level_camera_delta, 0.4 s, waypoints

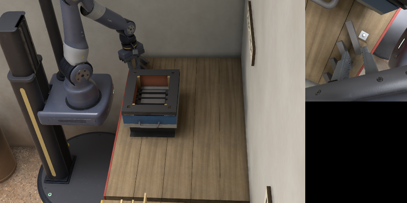R -190 1368 1630, 9 99 -10, -78 1 -62, 26. Base. Camera 1465, -6 69 72, 100 8 0

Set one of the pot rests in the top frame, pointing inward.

R501547497498498501500 B500500500
